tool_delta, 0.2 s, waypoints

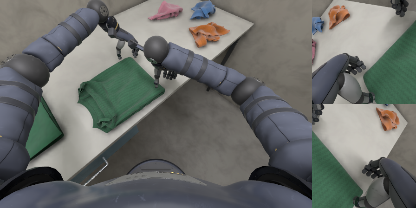R 24 466 391, -10 98 -14, 54 18 82, 62, tips 15 8 124, 21 85 126, 4 85 125, -13 86 122, -28 88 109. L -142 465 547, -16 98 -9, -88 -18 -44, 62, tips 15 -8 124, 21 -85 125, 4 -85 125, -12 -86 122, -28 -88 109. Base. Head 0 60. Camera 1331, 0 87 50, 100 0 0

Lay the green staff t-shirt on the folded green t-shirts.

R497489511503501509501t500500501i500500500m500500500r500499500l500500500 L493492509498500494500t500500500i500499500m500500500r500500500l500501500 B500500500
